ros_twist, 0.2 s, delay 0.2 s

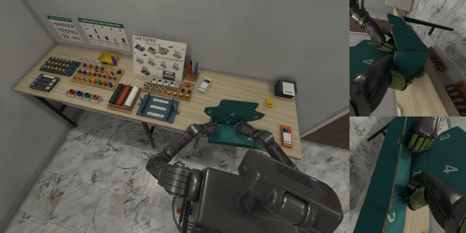R 485 -87 833, 46 -18 -87, 32 95 -2, 21, tips 15 27 124, 19 64 124, 5 62 125, -12 63 122, -28 64 110. L 461 112 827, 63 7 -77, -11 99 0, 6, tips 16 -38 123, 21 -59 124, 4 -60 124, -12 -59 121, -27 -61 110. Base. Camera -34 202 1783, 47 15 -87, 27 -96 -2

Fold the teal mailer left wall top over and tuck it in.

right_twist: {linear: {x: 0.001, y: -0.023, z: 0.113}, angular: {x: 0.01, y: -0.01, z: 0.49}}
right_gripper: {position: 0.026}
right_thumb: {thumb_x: 0.000, thumb_y: 0.008, thumb_z: 0.000}
right_index: {index_x: 0.000, index_y: 0.000, index_z: 0.000}
right_middle: {middle_x: 0.000, middle_y: 0.000, middle_z: 0.000}
right_ring: {ring_x: 0.000, ring_y: 0.000, ring_z: 0.000}
right_little: {little_x: 0.000, little_y: 0.000, little_z: 0.000}
left_twist: {linear: {x: -0.003, y: -0.001, z: 0.020}, angular: {x: 0.00, y: 0.00, z: 0.00}}
left_gripper: {position: 0.031}
left_thumb: {thumb_x: -0.003, thumb_y: 0.037, thumb_z: 0.005}
left_index: {index_x: 0.001, index_y: -0.029, index_z: 0.005}
left_middle: {middle_x: 0.000, middle_y: -0.014, middle_z: 0.002}
left_ring: {ring_x: 0.000, ring_y: -0.017, ring_z: 0.000}
left_little: {little_x: 0.002, little_y: -0.022, little_z: 0.000}
cmd_vel: {linear: {x: 0.000, y: 0.000}, angular: {z: 0.00}}
